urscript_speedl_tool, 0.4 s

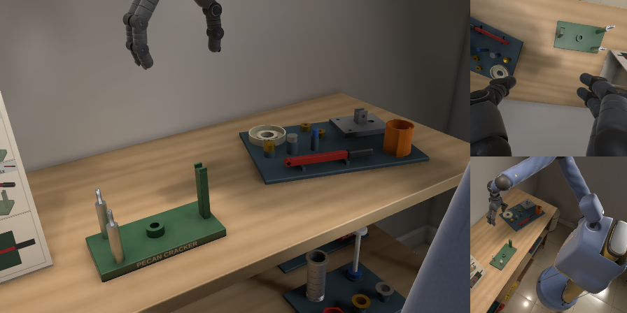R -109 186 788, 0 100 0, -83 0 -55, 120, tips 0 -74 177, 15 69 178, -15 69 178. Camera 481, -2 46 89, 100 4 0

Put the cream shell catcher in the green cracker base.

speedl(in_tool([-0.065, -0.209, 0.170, 0.01, -0.01, -0.33]), a=5)
rq_move(79)
set_thumb([0.000, 0.012, 0.001])
set_index([0.000, -0.004, 0.000])
set_middle([0.000, -0.004, 0.000])
